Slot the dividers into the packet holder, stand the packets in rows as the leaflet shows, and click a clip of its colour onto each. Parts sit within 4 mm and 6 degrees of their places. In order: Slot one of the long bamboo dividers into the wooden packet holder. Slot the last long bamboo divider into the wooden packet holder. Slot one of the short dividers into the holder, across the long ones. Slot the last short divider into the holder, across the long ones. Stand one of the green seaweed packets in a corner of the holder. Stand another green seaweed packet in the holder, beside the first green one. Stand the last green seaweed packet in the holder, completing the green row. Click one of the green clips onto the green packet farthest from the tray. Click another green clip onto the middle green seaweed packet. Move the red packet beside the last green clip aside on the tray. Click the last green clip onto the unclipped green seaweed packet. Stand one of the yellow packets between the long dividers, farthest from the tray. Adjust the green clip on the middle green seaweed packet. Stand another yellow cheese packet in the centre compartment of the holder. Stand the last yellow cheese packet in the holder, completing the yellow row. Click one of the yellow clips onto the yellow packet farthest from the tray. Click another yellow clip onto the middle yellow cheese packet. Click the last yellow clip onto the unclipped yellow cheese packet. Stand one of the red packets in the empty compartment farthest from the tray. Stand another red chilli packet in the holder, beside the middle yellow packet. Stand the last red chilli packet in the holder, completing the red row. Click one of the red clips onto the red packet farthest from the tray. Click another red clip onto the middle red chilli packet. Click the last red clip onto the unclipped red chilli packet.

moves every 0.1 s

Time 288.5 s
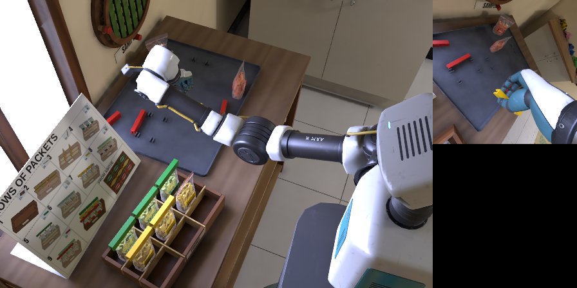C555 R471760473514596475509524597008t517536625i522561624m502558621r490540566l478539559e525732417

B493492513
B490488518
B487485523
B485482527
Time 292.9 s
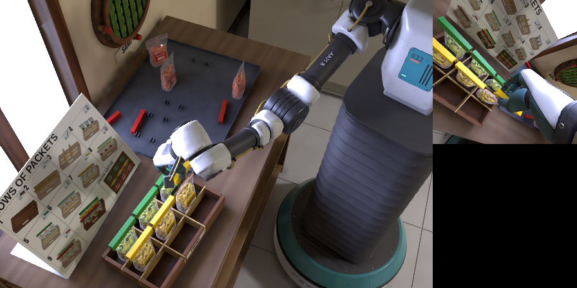C555 R475760410528596505412524542008t517536625i522561624m502558621r490540566l478539559e546732441

R499499491499497499500
R499505491499497499500
R500511496
R501509499
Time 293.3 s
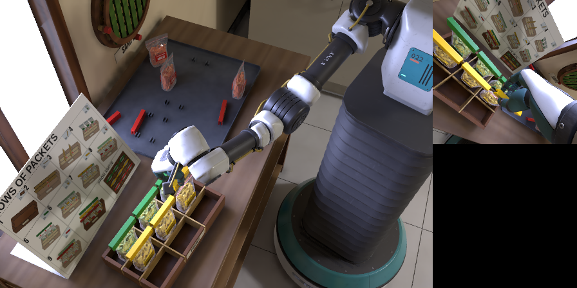C555 R474763407529595505411525538008t517536625i522561624m502558621r490540566l478539559e546730440

R502502501500500501500
hold
hold
R501498500
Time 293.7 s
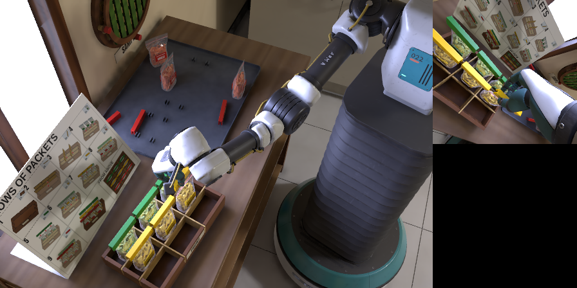C555 R474763407528596505411524538008t517536625i522561624m502558621r490540566l478539559e546731440

hold
hold
R502503500498499501500
R502508499496498502500
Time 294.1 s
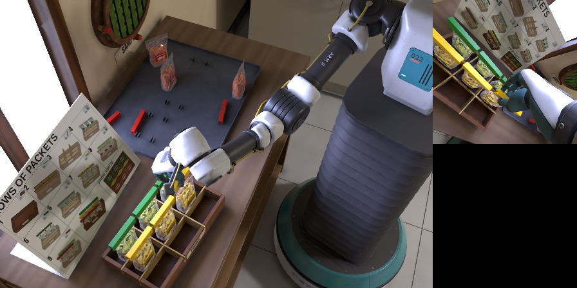C555 R474765407528596504410524537008t517536625i522561624m502558621r490540566l478539559e546731441

R503511500
R502508500
R502509500
R502509500
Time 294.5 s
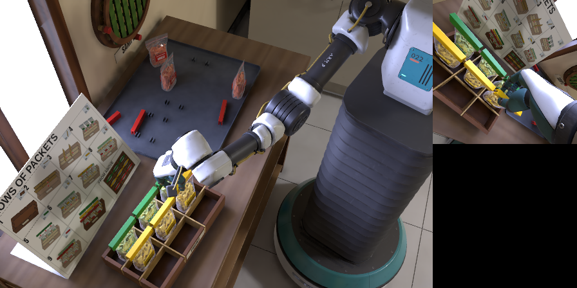C555 R474769406527596503410524536008t517536625i522561624m502558621r490540566l478539559e547735442

R502510500
R501509500
hold
hold
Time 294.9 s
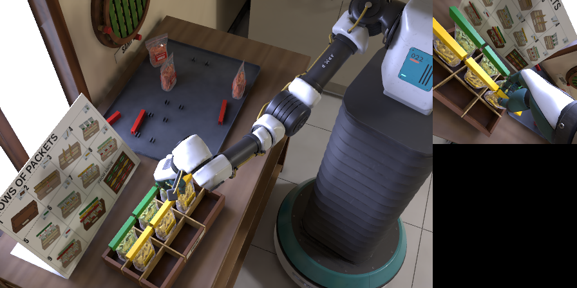C555 R474773406527596503410524536008t517536625i522561624m502558621r490540566l478539559e548736443

hold
hold
Rt501514496i499493498m501494497
Rt501500500i500499500m500499500
Rt500498500i500502500m500502500
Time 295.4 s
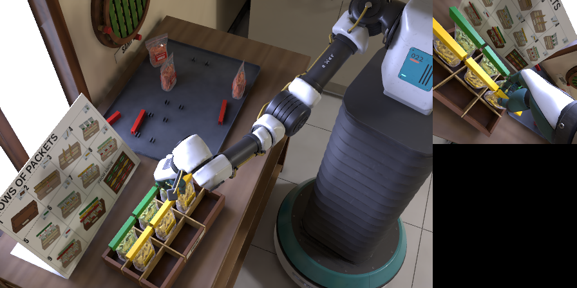C555 R474773406527596503410524536009t517535625i522562624m502558622r490540566l478539559e548736443

Rt500496500i500504500m499504500
Rt499487499i500511500m500512501
Ri501511501m502513503
Rt499492499i501505501m503508503
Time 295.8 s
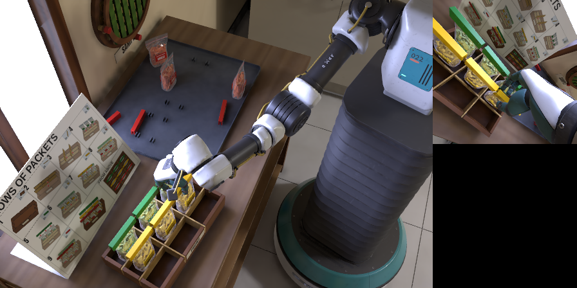C555 R474773406527596503410524536025t516527625i522569624m502566622r490540566l478539559e548736443

Ri501499501m503501502
Rt499501500m502499501
hold
hold
hold
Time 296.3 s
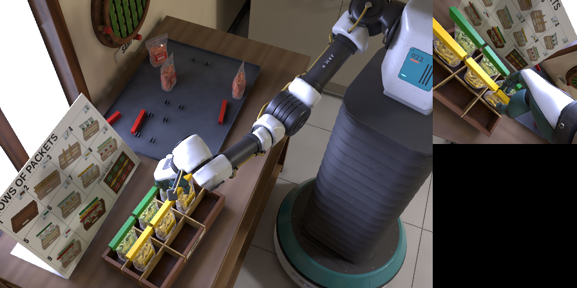C555 R474773406527596503410524536032t515523625i523570626m506570625r490540566l478539559e548736443

R503499502501500501500
R506499506503501503500m501501500
R508499509505501505500
R509499509506501505500
